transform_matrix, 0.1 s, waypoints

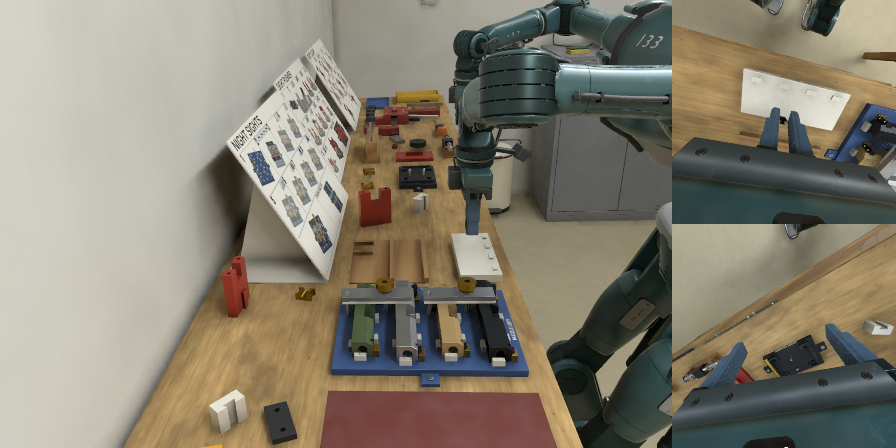R 390 -330 123, 0 0 -100, 15 99 0, 110. L 376 68 60, 0 0 -100, -14 99 0, 13. Base. Camera 387 1065 510, 22 -89 -41, -98 -21 -6
right matrix: -0.989 0.147 0.001 0.390 0.147 0.989 -0.004 -0.330 -0.002 -0.003 -1.000 0.123; gripper: 0.110
left matrix: -0.991 -0.135 0.004 0.376 -0.135 0.991 -0.002 0.068 -0.004 -0.003 -1.000 0.060; gripper: 0.013
base: 0.000 0.000 0.000

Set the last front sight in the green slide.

right matrix: -0.989 0.147 0.001 0.391 0.147 0.989 -0.004 -0.330 -0.002 -0.004 -1.000 0.123
left matrix: -0.992 -0.127 0.005 0.398 -0.127 0.992 -0.001 0.111 -0.005 -0.002 -1.000 0.066; gripper: 0.012
